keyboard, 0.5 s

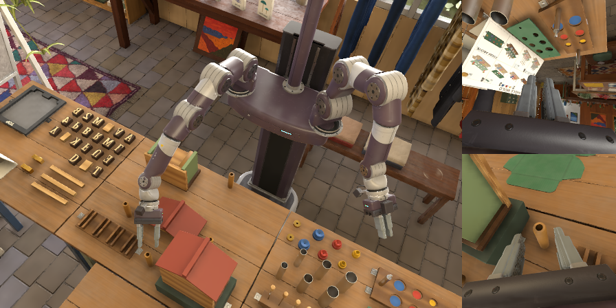R -219 1235 522, 2 61 -79, -100 0 -2, 47. L 576 1070 508, 26 65 -72, 94 -1 34, 14. Base. Camera 1352, 5 80 60, 100 -6 0

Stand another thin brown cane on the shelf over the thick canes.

R> a1 f20 s26
